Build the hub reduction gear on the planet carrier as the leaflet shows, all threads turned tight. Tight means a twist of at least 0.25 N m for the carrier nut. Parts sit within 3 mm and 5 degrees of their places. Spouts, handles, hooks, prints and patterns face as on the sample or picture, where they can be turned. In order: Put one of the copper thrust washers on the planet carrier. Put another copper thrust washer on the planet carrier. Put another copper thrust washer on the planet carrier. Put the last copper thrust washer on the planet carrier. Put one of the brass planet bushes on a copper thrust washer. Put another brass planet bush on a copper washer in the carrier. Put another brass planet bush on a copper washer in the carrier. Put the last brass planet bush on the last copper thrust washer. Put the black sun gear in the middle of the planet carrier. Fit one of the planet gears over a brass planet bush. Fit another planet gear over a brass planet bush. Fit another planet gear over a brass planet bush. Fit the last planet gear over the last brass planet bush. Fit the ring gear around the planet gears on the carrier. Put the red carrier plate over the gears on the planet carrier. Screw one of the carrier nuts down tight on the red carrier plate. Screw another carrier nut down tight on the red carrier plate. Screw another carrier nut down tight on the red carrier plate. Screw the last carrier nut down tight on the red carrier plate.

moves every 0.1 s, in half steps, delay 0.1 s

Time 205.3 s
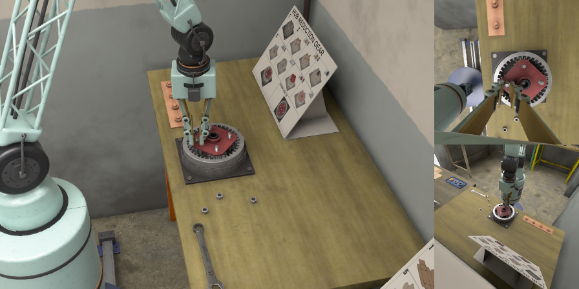C541 R482759564500600500600500495016e434571534

R496500501500578500500
R497500503500578500500
R497500503500578500500
R497500503500576500500
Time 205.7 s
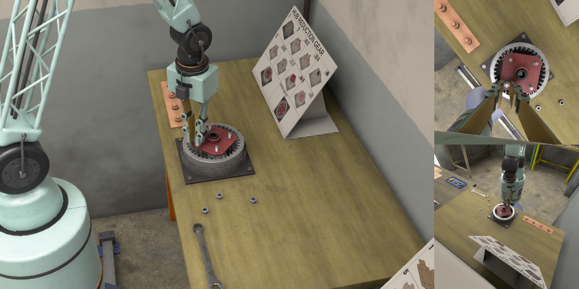C541 R481759564500600500580500440016e433571534

R497500503500576500500
R499500503500578500500
R500500504500578500500
R500500504500576500500
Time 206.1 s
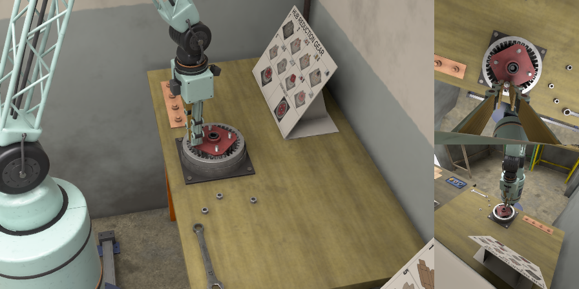C541 R481759565500600500532500405016e433571534

R500500504500576500500
R501500504500578500500
R501500504500578500500
R501500504500578500500
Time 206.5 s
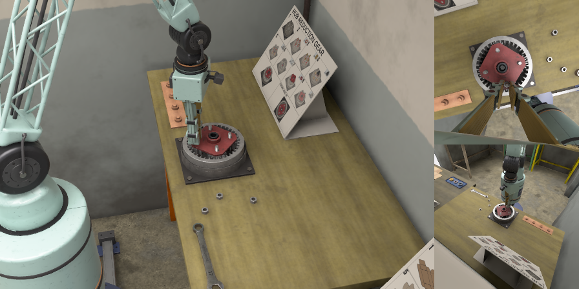C541 R481759565500600500473500404016e433571535

R501500504500578500500
R501500504500564500500
R501500502500544500500
R501500502500532500500
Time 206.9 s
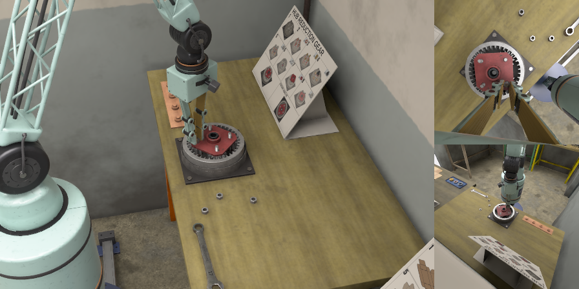C541 R481759566500600500427500431016e433571535

R501500502500530500500
R501500502500528500500
R501500502500528500500
R501500502500530500500
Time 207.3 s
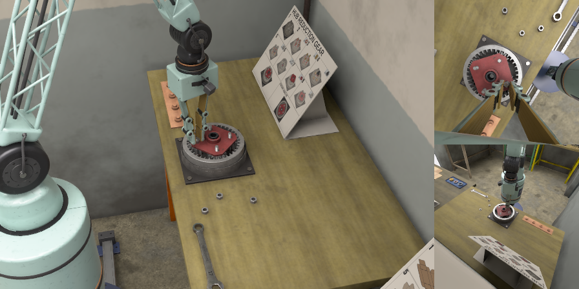C541 R481759566500600500414500449016e433571535

R503500501500530500500
R500500500500496500500
hold
hold
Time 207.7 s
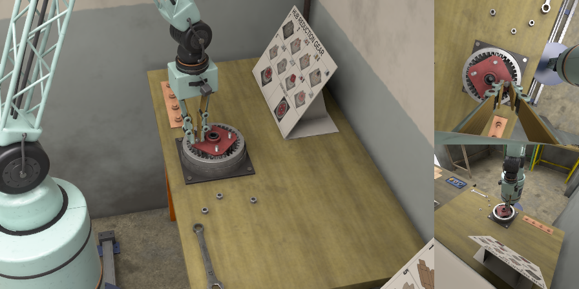C541 R482759566500600500409500459016e433571535

hold
hold
R500500500500516500500
R503500501500534500500
R503500501500544500500
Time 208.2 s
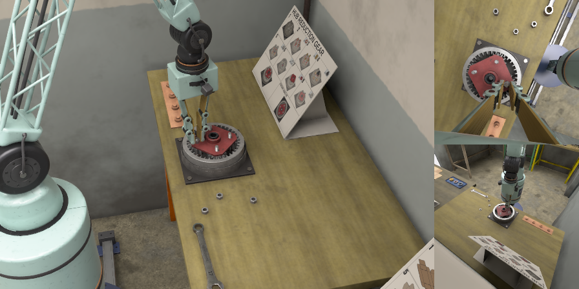C541 R482759566500600500408500461016e433571535

R503500501500548500500
R503500501500548500500
R502500499500544500500
R502500499500530500500
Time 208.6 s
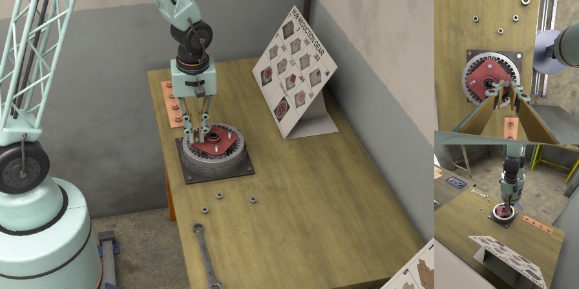C541 R482759567500600500400500492016e433572536

R500500500
hold
hold
R498500501500502500510
R498500501500494500506
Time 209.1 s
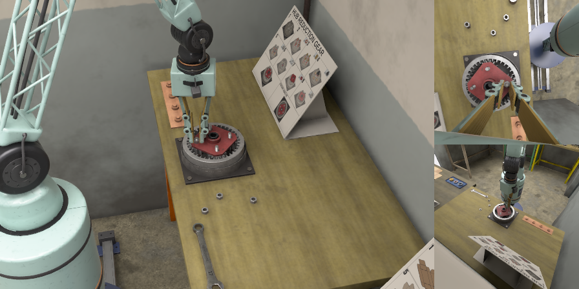C541 R482759567500600500400500503016e434572536

R496500501500468500500
R497500503500444500500
R497500503500434500500
R496500500501432502500
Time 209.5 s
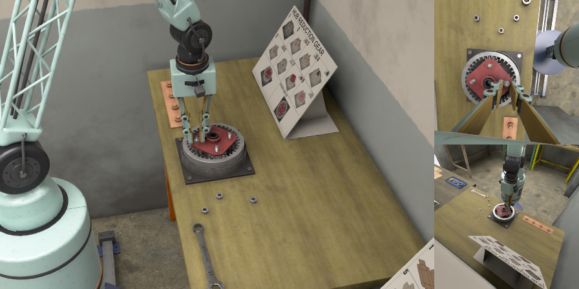C541 R482759567500600500402500480022e433572536

R495500498501432502500
R497500497500432500500
R499500496500432500500
R500500494500438500500
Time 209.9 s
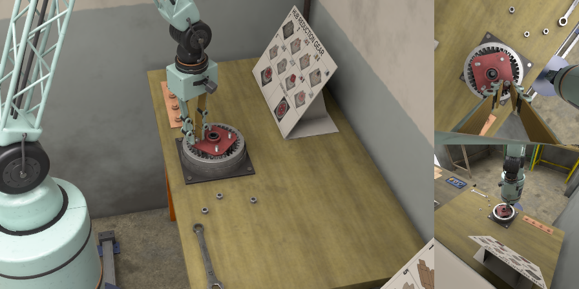C541 R481759567500600500425500433022e433571536

R500500496500462500500
hold
hold
hold
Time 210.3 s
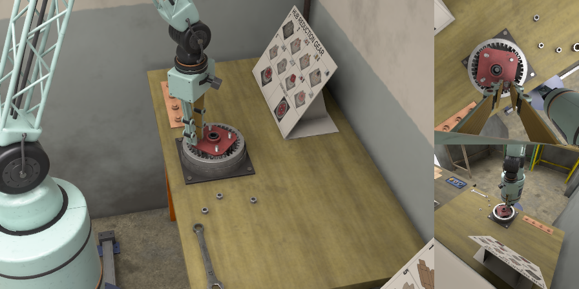C541 R481759566500600500449500414022e433571535

R500500500500500500486
hold
hold
hold
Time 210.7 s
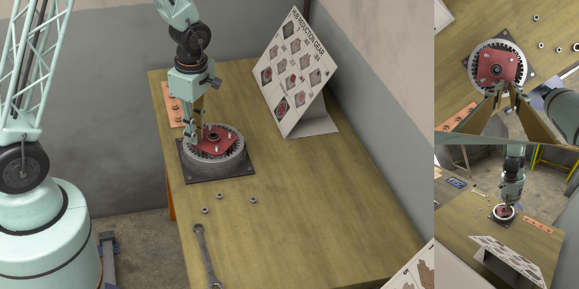C541 R481759566500600500449500414017e433571535

hold
hold
R500500500500510500500
R503500501500524500500
